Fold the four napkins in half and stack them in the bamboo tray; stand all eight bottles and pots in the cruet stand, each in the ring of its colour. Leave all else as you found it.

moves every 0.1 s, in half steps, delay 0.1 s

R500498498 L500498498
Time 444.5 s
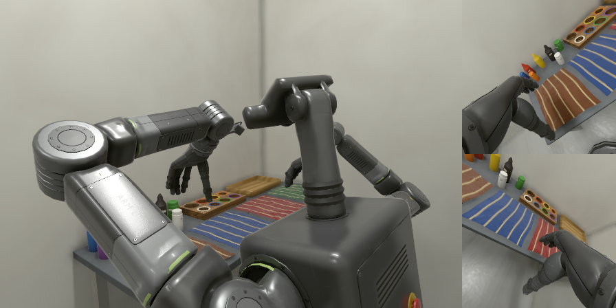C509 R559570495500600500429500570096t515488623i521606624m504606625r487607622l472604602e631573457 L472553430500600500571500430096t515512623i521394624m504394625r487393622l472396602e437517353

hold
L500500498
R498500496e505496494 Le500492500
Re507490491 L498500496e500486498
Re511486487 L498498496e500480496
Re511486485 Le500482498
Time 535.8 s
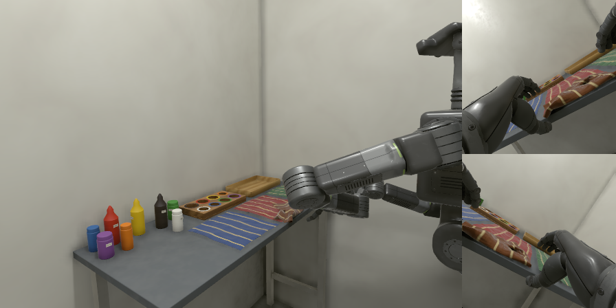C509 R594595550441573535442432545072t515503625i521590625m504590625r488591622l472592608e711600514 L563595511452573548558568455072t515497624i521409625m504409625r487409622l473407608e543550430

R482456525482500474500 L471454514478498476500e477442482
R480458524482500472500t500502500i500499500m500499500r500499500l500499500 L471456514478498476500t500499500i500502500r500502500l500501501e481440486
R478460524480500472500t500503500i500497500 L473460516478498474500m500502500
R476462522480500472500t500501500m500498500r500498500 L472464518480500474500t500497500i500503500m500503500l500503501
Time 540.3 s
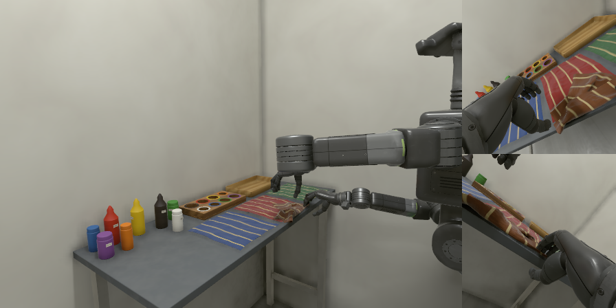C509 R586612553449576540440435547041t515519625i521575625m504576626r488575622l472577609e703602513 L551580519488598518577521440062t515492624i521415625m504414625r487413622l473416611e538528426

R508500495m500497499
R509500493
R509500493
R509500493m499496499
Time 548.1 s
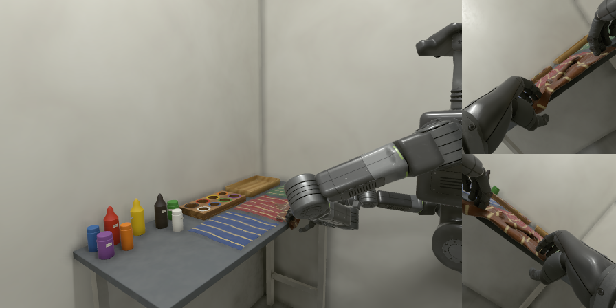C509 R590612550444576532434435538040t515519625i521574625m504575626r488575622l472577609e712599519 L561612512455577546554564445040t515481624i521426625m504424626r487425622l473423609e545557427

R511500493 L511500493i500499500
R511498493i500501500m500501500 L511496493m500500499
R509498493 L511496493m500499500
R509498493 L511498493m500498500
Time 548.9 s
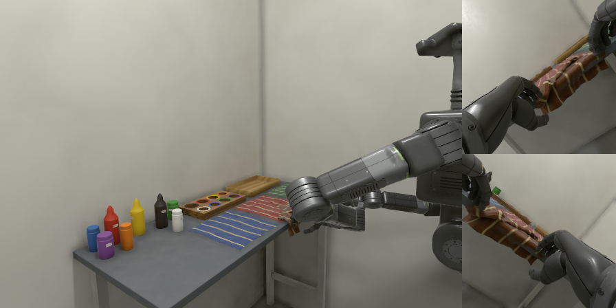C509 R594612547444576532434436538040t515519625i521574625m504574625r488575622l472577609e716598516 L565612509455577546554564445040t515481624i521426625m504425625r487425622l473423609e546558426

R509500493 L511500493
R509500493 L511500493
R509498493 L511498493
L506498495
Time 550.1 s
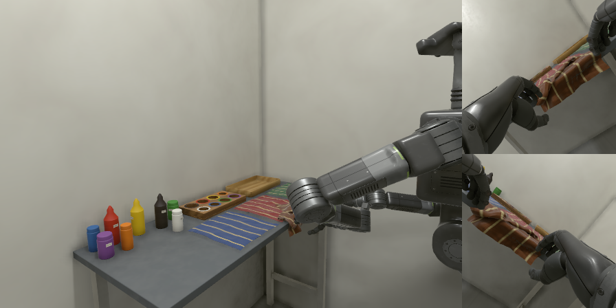C509 R597612545444576532434436538040t515519625i521574625m504574625r488575622l472577609e718598515 L567612507455577546554564445040t515481624i521426625m504425625r487425622l473423609e546559426

hold
L500498500
hold
hold
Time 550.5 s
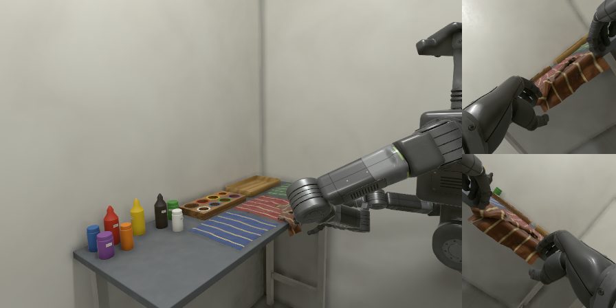C509 R596613545444576532434436538040t515519625i521574625m504574625r488575622l472577609e718598516 L567612507455577546554564445040t515481624i521426625m504425625r487425622l473423609e546559426

hold
R502500500504500504500t500499500i500501500m500502500r500501500l500501500 L500502500504500504500t500501500i500499500m500499500r500499500l500499500
R502502500505500510500t500497500i500502500m500503500r500502500l500502500 L502504500507500509500t500503500i500497500m500497500r500498500l500497500
R502506498509500517500t500496500i500504500m500504500r500503500l500503500 L504508498513500513500t500504500i500496500m500497500r500497500l500496500
R502506496512500521500t500498500i500502500m500502500r500502500l500502500 L506508499517500515500t500502500i500498500l500498500
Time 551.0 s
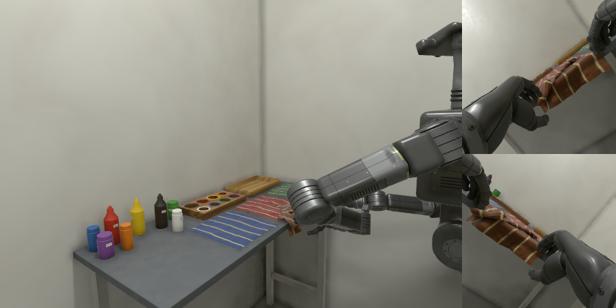C509 R596613545440572535438431536045t515517625i521576625m504577625r488577622l472579609e719600511 L567613508452572549550569448045t515483624i521423625m504423625r487423622l473421609e548561426

R502508496514500521500t500496500i500504500m500504500r500504500l500504500 L506510499519500518500t500504500i500496500m500496500r500496500l500496500e521540492
R502508496514500523500t500498500i500502500m500502500r500502500l500502500 L506508499521502518500t501502500i500498500m500498500r500498500l500498500e525546484
R500510498514498523500t500494500i500505500m500505500r500505500l501504500 L504508498521500518500t501506500i500495500m500495500r500495500l500496500e525542486
R503514494512500521500t500496500l500504500e413500342 L502508498519500518500t500504500l500496500e523536492
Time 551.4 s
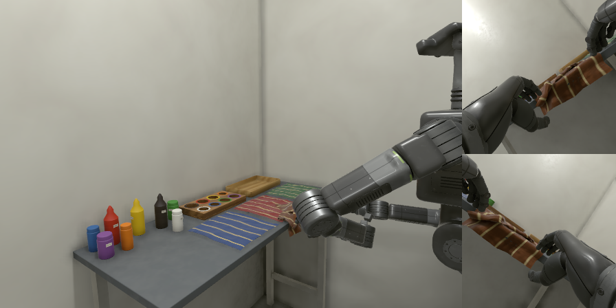C509 R596614545430559540449419529052t515514625i521580625m504581625r488581622l472583609e712603484 L568614508444559558541581458052t515486625i521420625m504420625r487419622l472417609e552569425

R502508496l500503500e447496415 L502506500513500511500l500497500e516524495
R502500500503500506500e491498485 Lt500501500
Re516502521
Re520502528
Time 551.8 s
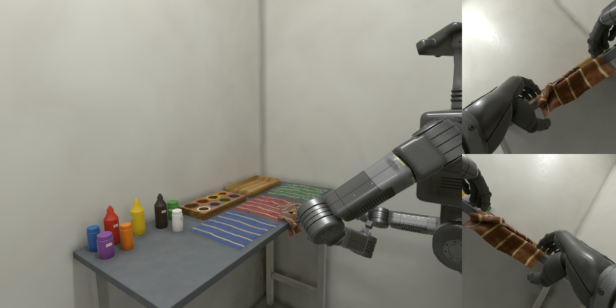C509 R597615545426553542454415526057t515511625i521583625m504583625r488583622l472586609e706603475 L568615508441553561537585463057t515489625i521417625m504417625r487416622l472414609e554572424

Re518502526
Re514502521
Re512502519
Re513502517
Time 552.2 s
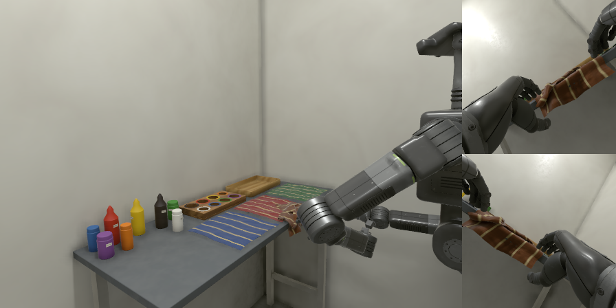C509 R597615545426553542454415526057t515511625i521583625m504583625r488583622l472586609e709603479 L568615508441553561537585462058t515489625i521417625m504417625r487416622l472414609e554572424

R500500500e511500517
Re509500515
Re509500515
Re509500515
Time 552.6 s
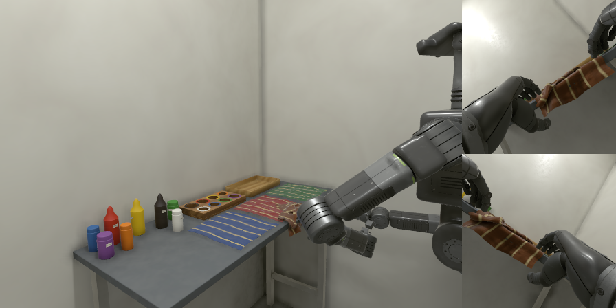C509 R597615545426553542454415526057t515511625i521583625m504583625r488583622l472586609e711603482 L568615508441553561537585462058t515489625i521417625m504417625r487416622l472414609e554572424

Re509500515
Re509500517
Re509500517
Re509498517
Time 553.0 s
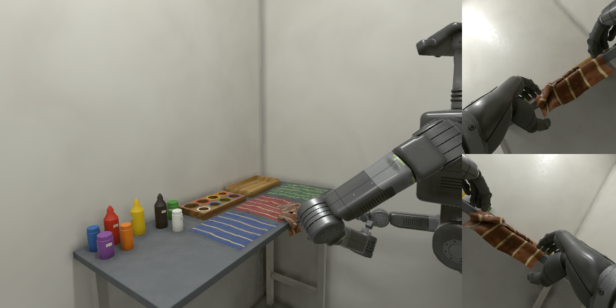C509 R597615545426553542454415526057t515511625i521583625m504583625r488583622l472586609e713603485 L568615508441553561537585462058t515489625i521417625m504417625r487416622l472414609e554572424

Re508498519
R500502500504500504500t500497500i500503500m500503500r500503500l500502500 L500500500504500504500t500503500i500497500m500497500r500497500l500498500e506510495
R500504500509500513500t500499500i500501500m501500500r500501500l500501500e514498543 L502504500511500511500t500501500i500499500m500499500r500499500l500499500e517526489
R500506498512500521500t500495500i500505500m500504500r500505500l501503500 L502506500517500517500t500505500i500495500m500495500r500495500l500497500e525536484
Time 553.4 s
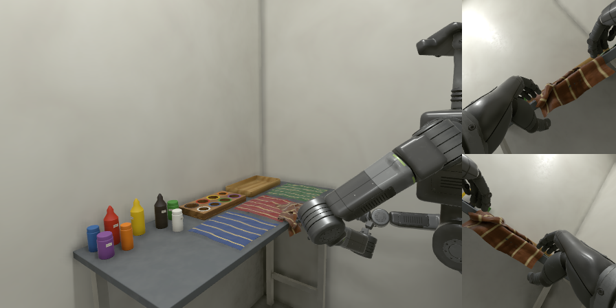C509 R596615544424547544459412523060t515509625i521584626m504585625r488585622l472587609e715603490 L568615508439548563533588466061t515491625i521415625m504415625r487415622l472413609e555574423

R500506500512500523500t500499500i500501500m500501500r500501500l501500500 L502506500518500520500t500501500i500499500m500499500r500499500l501500500e531538485
R500508498512500523500t500494500i500506500m500506500r500506500l501503499 L502506500518500520500t500506500i500495500m500495500r500495500l501497499
R500506498512500523500t500499500i500501500m500501500r500501500l500501500 L502506500519500518500t500501500i500499500m500499500r500500499l500499500e528530496
R500506498514500523500t500494500i500506500m500506500r500506500l499506498 L500506500521500518500t500506500i500494500m500494500r500494500l499494498e529530494
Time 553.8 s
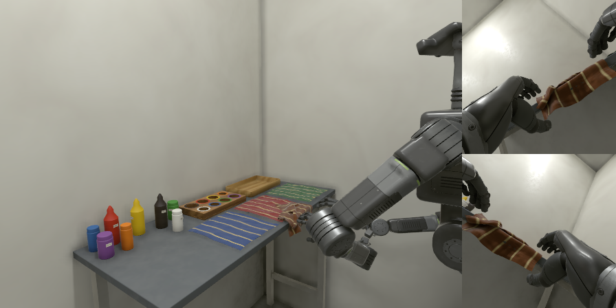C509 R596616544418533547471406517069t515505625i521589626m504589625r488590622l473590609e715603499 L568616508434533567523594476069t515495625i521411625m504411625r487411622l473410609e561580422

R498504500514500523500t500498500i500501500m500501500r500501500l500502499 L500506500521500518500t500502500i500499500m500499500r500499500l500498499e533532491
R498502500512500519500t500494500i500506500m500506500r500506500l500505498 L500504500519500518500t500506500i500494500m500494500r500494500l500495498
R496502500509500517500t500498500i500501500m500502500r500501500l500503499 L498502502513500513500t500502500i500499500m500499500r500499500l500498499e524520496
R492502503507500513500t500496500i500504500m500505500r500504500l499506498 L494500505509500509500t500504500i500496500m500495500r500495500l499494498
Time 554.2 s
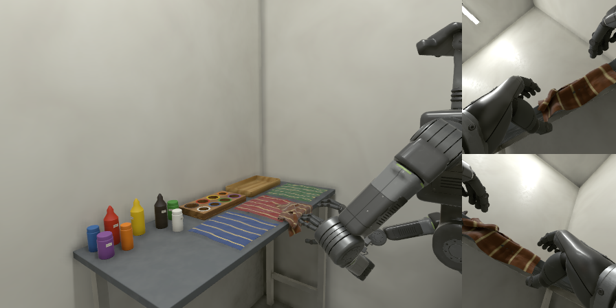C509 R596616544415518549485402509078t515500625i521593626m504593625r488594622l473594607e711603502 L568616508431518570512598487078t515500625i521407625m504407625r487407622l473406608e566585421

R485500509505500510500i500502500m500502500r500502500 L487500511507500507500t500501500i500499500m500499500r500498500l500498499
R481498516505500506500t500497500i500504500m500503500r500504500l500503499 L481500514507500507500t500503500i500496500m500496500r500496500l500496498
R476498522503500506500i500502500r500502499 L474498520505500506500t500501500i500499500m500499500r500499500l500499499
R472498526503500506500t500498500i500502500m500503500r500502499l500503499 L470498523505500506500t500503500i500497500m500497500r501497500l500498499
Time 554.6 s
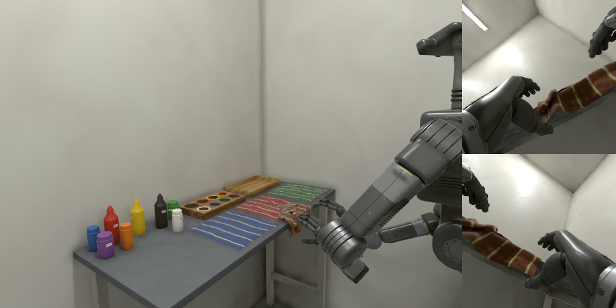C509 R593616547414511550491401505085t515497625i521597626m504596625r487597622l472597606e704603505 L565616510431511571508599492084t515503625i521404625m504404626r487403622l472403606e568586423

R468498527503500506500m500502500 L468496525505500506500t500501500i500499500m500499500r501499500l500501501
R468496527503500506500t500498500i500502500m500502500r500502500 L466496525506500505500t500502500i500498500m500498500r500498500l501500500
R470496525503500506500l500502499 L468496523506500505500l500499500
R474496520503500506500m500501500 L474496520t500502500i500499500m500498500r500498500l500498499
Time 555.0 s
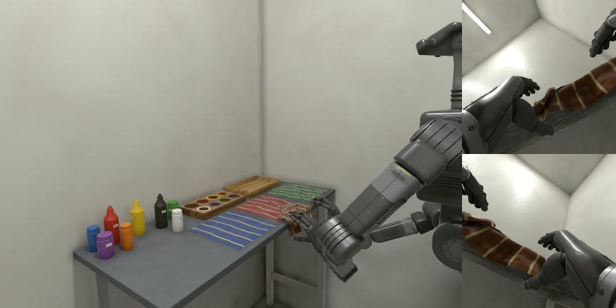C509 R587615552413506550495400503089t514495625i521599626m504599625r487599621l472598606e695603509 L558615515430506571504600496088t515505625i522402625m504402626r487401622l473404607e569586427

R481496514 L481496514504500502500t500501500
R489498509 L489498509502500502500
hold
R500500500500500500500
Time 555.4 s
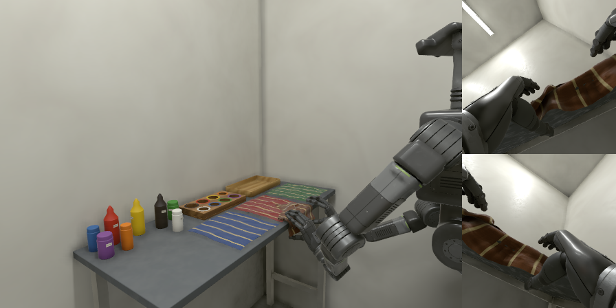C509 R584615554413504550497400502090t514495625i521599626m504599625r487599621l472599605e691602511 L555615517430503572502600498090t515506625i522401625m504401626r488400622l473402606e569586429

hold
hold
R502494498 L500496498r500501500
R502492498t501505501i499498500m500499500r500499500l500499500 L502492498t500498500i499501500m500502500l499500500
R504490498t501501500i500499500 L504488496t500496501i499503501m500501500
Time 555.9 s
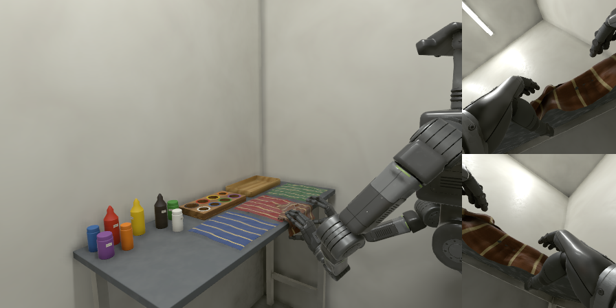C509 R584614554413503550497400502090t514495625i521599626m504599625r487599621l472599605e692602510 L556615517430503572502600497090t515506625i521401625m504401626r488400622l473402606e569586428

R506488497t500503501i500499500r500495500l500497502 L506486497t500499500i500502500m500501500r500501500
R508486495t500510501i500495501m500496500r500495500 L506486495t500497501i500502501r500502500l500499500
R508486495t500502499i500497500r500498500l499501500 L506486495t500491501i500505501m500502500r500506500l500502501
R508486495t500504500i500498500m500499500r500498500l500499500 L506486495t500498500i500502500m500504500r500503500l500501500
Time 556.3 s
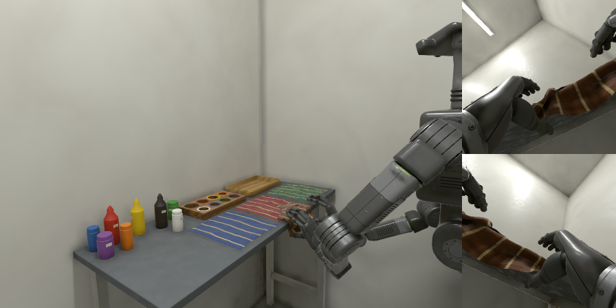C509 R585612553413504550497400502077t515503626i521594626m504595625r487595621l472596607e694603510 L557612516430504571502600497082t515501626i521405626m504402626r488403622l472403606e567585427

R508488495t500494499i500502499m500498500l500501500 L508488495t500496500i500502500m500502500r500503500l500502501
R509490493t500498500m500499500r500497500l500498501 L509488493t500505499i500497499m500501500
R509488493t500507500i500497500m500497500r500497500l500499500 L511490493t500501499i500501499m500505500r500504500l500501501
R511490491t500499499i500498500 L511490491
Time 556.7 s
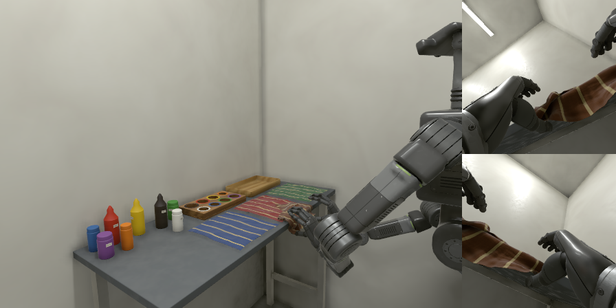C509 R587610552413504550497400502078t515501625i521595625m504594625r488592621l473593608e697603509 L558610515430503572502600497080t515500625i521406626m504406626r488407622l472406608e566584425

R511490491t500501499i500495500m500495500r500496500l500497501e516500501 L511492491t500498500i500504500m500505500r500504500l500504501
R511492491t500501499i500496500m500495500 L509492491t500497500i500505500m500504500r500503500
R511492493t500504500i500496500m500495500r500495500l500496501 L511492493t500494500i500505500m500505500r500504500l500504501
R511494493t500505500i500496500m500495500 L511492493t500493500i500504500m500505500r500504500
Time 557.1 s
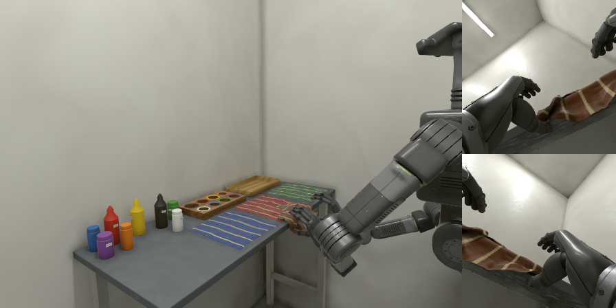C509 R589609550413504550497400502071t515503624i521590626m504589625r488588621l473590609e700603509 L560609514430504571502600497072t515498625i521411625m504411626r488411622l472410609e566584424

R511492493t500505500i500496500m500495500r500495500l500495500 L511492491t500496500i500505500m500505500r500504500l500505501
R511494491t500504500i500496500m500495500 L511494491t500498500i500505500m500504500r500504500
R509494493t500505500i500496500m500496500r500496500l500497500 L509496493t500498500i500505500m500504500r500504500l500504500
R506496495t500505500i500496500 L506496497
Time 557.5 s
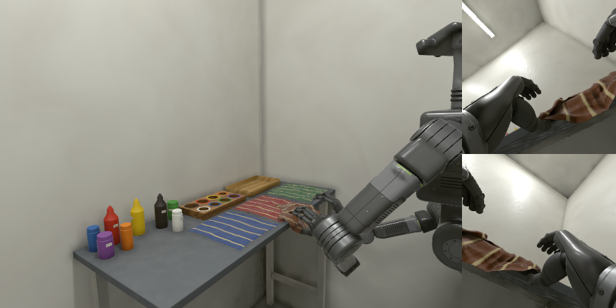C509 R591608549413504550497400502059t515509624i521585626m504582625r488583621l473584609e703603508 L562608512430503572502600497060t515492625i521417625m504418626r488417622l472416610e565584423

R504496496t500503500i500499500r500497500l500498500 L504498496t500497500
Rt500510499i500495499m500496499r500495500l500495500 L504498498
Rt500501500i500498500m500499500r500501500l499500500 Lt500497500
Rt500499500r500502500l500502500 Li500502500m500502500r500504500l500503500
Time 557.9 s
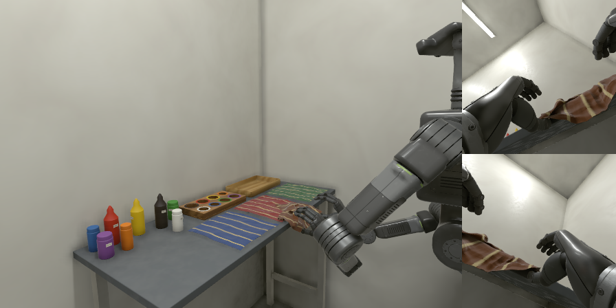C509 R591607548413504550497400502049t515516624i521581625m504579625r488579621l473581609e704603507 L563608511430503572502600497056t515490625i521419625m504419626r488418622l472417609e565584422

Lt500492499i500506499m500504499r500507500l500506500
Rm500501500 Lt500500499i500501500m500501500r500501500l501500500
Lt500501500i500498500m500498500r500497500l500497500
Lt500502500l500496500
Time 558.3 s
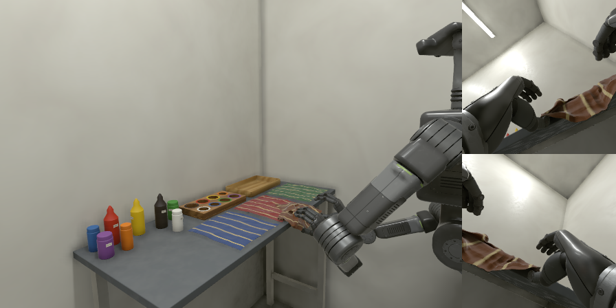C509 R591607548413503550497400502053t515513624i521581626m504581625r488581621l473583609e704603507 L563608511430503572502600497051t515487624i521421625m504421625r488421622l473419609e565584422

hold
hold
hold
R500502500498500496500t500501500r500497500l500497500 L500500500498500498500t500498500r500503500l500503500
R500502500497500494500t500506500i500497500m500498500r500494500l500494500 L502502498494500495500t500493500i500503500m500502500r500506500l500506500
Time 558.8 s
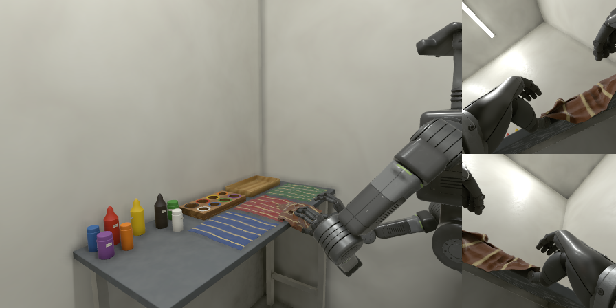C509 R591608548413505550496400502052t515514624i521581626m504581625r488580621l473582609e704603507 L563608512430504572503600497052t515486624i521419625m504419625r488420622l472419609e565584422

R500504502t500502500i500498500r500498500l500498500 L502504498t500497500i500502500r500502500l500501500
R500504502t500505500i500495500m500495500r500495500l500496500 L502506498498500498500t500495500i500505500m500505500r500504500l500504500
R500506500i500495500m500495500r500497500l500497500 L500506500i500505500m500505500
R500506500t500504500i500495500m500495500r500495500l500495500 L500504500t500496500i500505500m500505500r500505500l500504500
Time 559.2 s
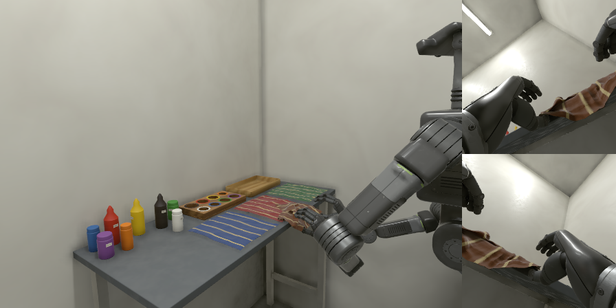C509 R591609548413507550494400503042t515519624i521575626m504575625r488575621l473577609e704603507 L563609511430507571505600495041t515480624i521425625m504425625r488425622l472424609e566585422

R500504500t500504500i500495500m500495500 L500504500t500497500i500505500m500505500l500503500
R500504500t500504500m500499500r500495500l500495500 L500504500t500493499m500502500r500505500l500505500
R500504500t501515497i500492498m500496499r500495500l500495500 L500506500t501483496i500509498m500505498r500505500l500505500
R500506500t500503500i500495500m500495500 L500504500t500498500i500504500m500505500r500505500
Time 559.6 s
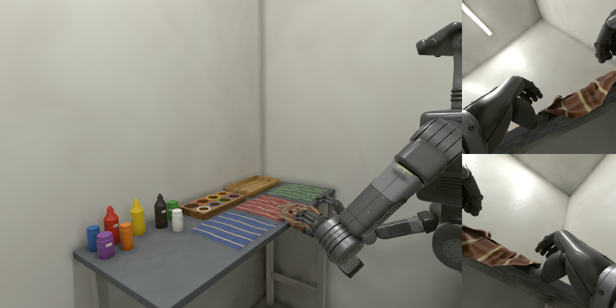C509 R591610548413507550494400503031t515525624i521570625m504572625r488570621l472572609e704603507 L563610511430507571505600495028t515472623i521430625m504428625r488430622l472428609e566585422

R500506500t500502500i500496500r500497500l500497500 L500504500t500500501i500503500l500503500
R500506500t499499502i500498501m500496501r500496500l500496500 L500504500t499503502i500501501m500503501r500504500l500504500
R500504500t500502501i500497500m500496500 L500506500t500499501i500503500m500504500
R500504500t500503500m500498500r500495500l500495500 L500506500t500494499m500502500r500504500l500505500
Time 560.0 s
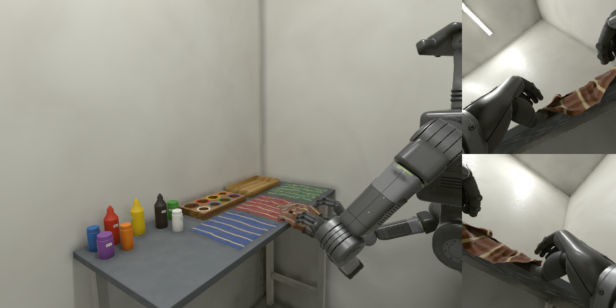C509 R591611548413507550494400503023t515528625i521565625m504566626r488565621l472567609e703603507 L563611511430507571504600495023t515472624i521434625m504434625r488435622l472433609e567586422

R500504498t501514496i500491498m500495498r500494500l500494500 L500506500t501483495i500509498m500505498r500504500l500505500
R502506498t500505500i500496500m500495500r500496500l500496500 L500504500t500497500i500503500m500504500r500504500l501505500
R502506500i500497500 L502504500t500501502i500502501m500504501
R500506500t499499502i500498501m500497501r500497500l500497500 L502506500t499504502i500501501m500503501r500504500l500504500
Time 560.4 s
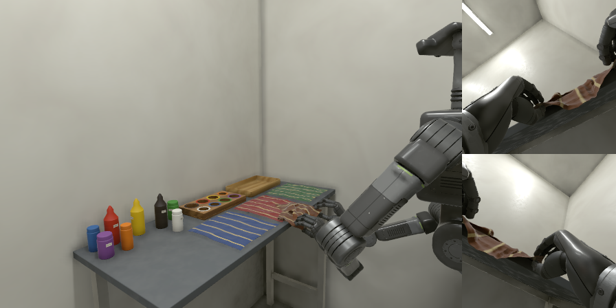C509 R592612548413507550494400503010t515535624i521560625m504561625r488560621l472562609e703603507 L563612511430506571504600495011t515465624i521439625m504439625r488440622l473438609e567586422

R500504500t500501500i500499500m500499500r500496500l500496500 L502506500t500499501i500504500m500505500
R500506500t501511497i500495499m500497499r500495500l500495500 L500506500t500495499i500503499m500502499r500505500l500504500
R500506500t500503500i500498500m500497500r500499500l500498500 L500504500t501485495i500507498m500504498l500503500
R500504500t500503500i500497500m500495500r500495500l500495500 L500504500t500497500i500503500m500504500r500505499l500505500
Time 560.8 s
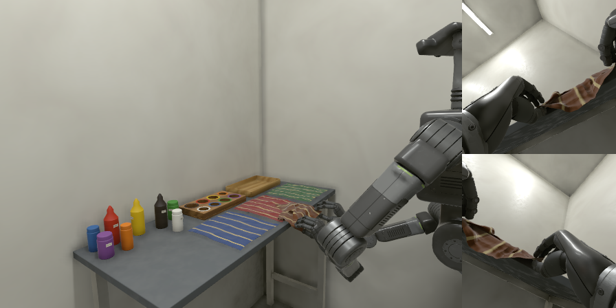C509 R592614548413507550494400503001t516541623i521556625m504558625r488556621l472557609e702603507 L564614511430507571504600495002t515460623i521444624m504443624r488444622l472443609e568587423

R500502500t499500501i500497500m500496500l500495500 L500502500t500500501r500506499l500506500
Rt500503500i500496500m500495500r500495500l501495500 Li500503501m500503501l500506500
Rt500503500i500496500m500495500r500495500l501495500 Lt500498501i500504500m500505500r500504500l501505500
Rt500505500i500495500m500495500r500495500 Li500505500m500505500r500504500
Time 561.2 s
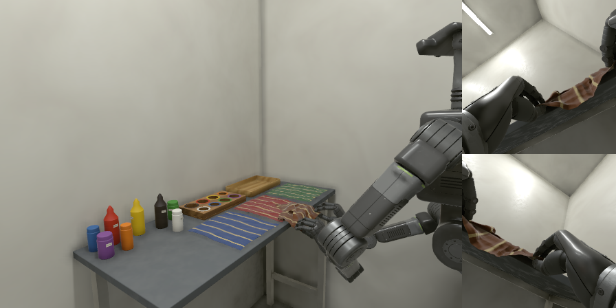C509 R592614548413507550494400503000t515540625i521554626m504552626r488550622l472551609e702603507 L564614511430507571504600495000t515460624i521446626m504448625r488450621l472449610e568587423

Rt500506500i500494500m500495500 Lt500495500i500506499m500505500
Rt500507499i500493498m500495499 Lt500494500i500507499m500504500
Rt501513495i499492497m500495498
Rt503527488i498486494m500492495 Lt501483493i499510496m501505497
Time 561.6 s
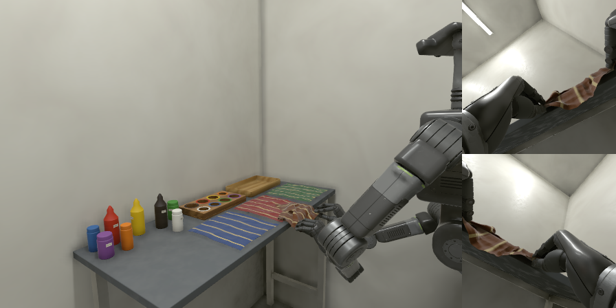C509 R592614548413507550494400503000t515539626i521550625m504549626r488547622l473549609e702603507 L564614511430507571505600495000t515461626i521449626m503451627r488453621l473451610e568587423

Rt504539481i498481491m501489494 Lt503468487i498518493m501510495
Ri498481491 Lt505459480i497522490m501512494
hold
Lm501511494
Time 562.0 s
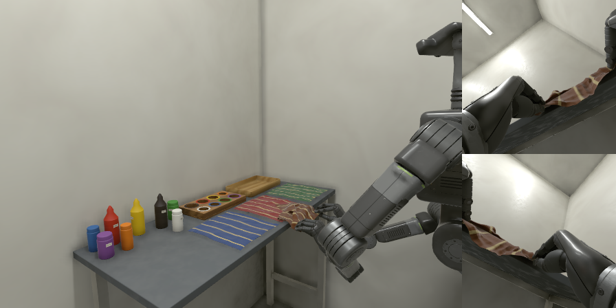C509 R592614548413507550494400503000t515542625i522549625m504549626r488547622l473549609e702603507 L564614511430507571504600495000t514458626i522450626m508451627r488453621l473451610e568587423

Rt505537481
hold
R500496500 L500496500
R500490500498500496500 L498490500498500498500
